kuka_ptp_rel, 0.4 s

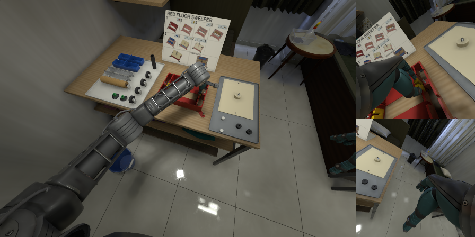R joints 107 92 -89 128 -109 82 -128, 450 -410 1077, -1 0 -100, 96 -29 -1, 96, tips 15 -12 123, 21 106 124, 4 106 125, -13 107 122. L joints 60 8 -47 67 23 -77 39, 713 46 921, 2 -1 -100, -100 2 -2, 14, tips 14 -27 124, 15 -67 125, 7 -45 63, -10 -42 56. Torso joints 299. Base. Head 19 61. Camera 222 21 1445, 45 15 -88, 32 -95 0

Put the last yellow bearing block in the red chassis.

L: PTP_REL {A1 -0.56, A2 -0.04, A3 -0.15, A4 -0.31, A5 -0.34, A6 0.75, A7 0.11}
L: GRIP(0.2)
